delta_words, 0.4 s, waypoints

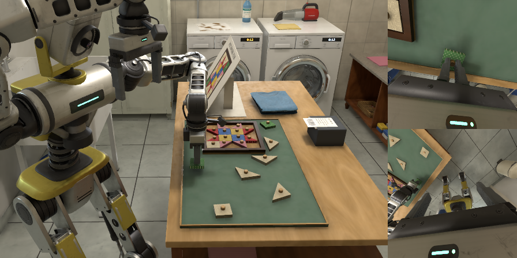R -123 305 770, 0 100 0, -56 0 -83, 110. L 7 689 1062, 0 100 0, 0 0 -100, 12. Base. Camera 743, 0 48 88, 100 1 0

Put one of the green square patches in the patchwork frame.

R down 1 away 1 L right 70 up 30 away 50 close 12 B499500500
